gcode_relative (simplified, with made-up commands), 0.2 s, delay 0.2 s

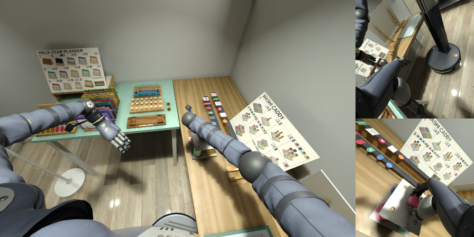R 577 -43 120, -1 0 -100, 37 -93 -1, 26, tips 15 25 124, 24 65 125, 6 67 125, -10 43 55, -22 42 51. L 408 409 170, 0 0 -100, 38 92 0, 96, tips 15 34 108, 21 -127 110, 4 -128 111, -12 -128 107, -30 -123 86. Base. Head 12 50. Camera 125 17 798, 63 13 -77, 21 -98 0

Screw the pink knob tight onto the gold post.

T1 G91 G1 X0.0 Y-0.3 Z0.4 A-0.1 B-0.1 C-1.9 S26.7
T1 M100 (thumb) -1.6 -15.6 3.5
T1 M100 (index) 1.3 6.7 1.5
T1 M100 (middle) 0.0 7.7 2.0
